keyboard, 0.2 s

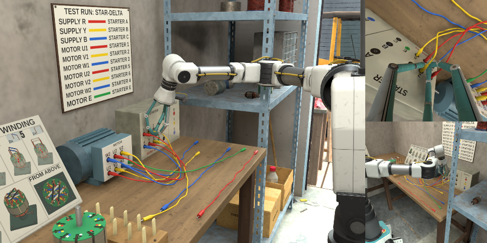R -121 426 1366, -31 94 16, -34 5 -94, 4, tips 0 -10 197, 7 3 198, 3 7 195. Base. Camera 533, 0 27 96, 100 1 0

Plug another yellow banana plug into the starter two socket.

> d3 f1 s2 z33 thumb 0 -10 6 index 12 7 9 middle -10 9 8
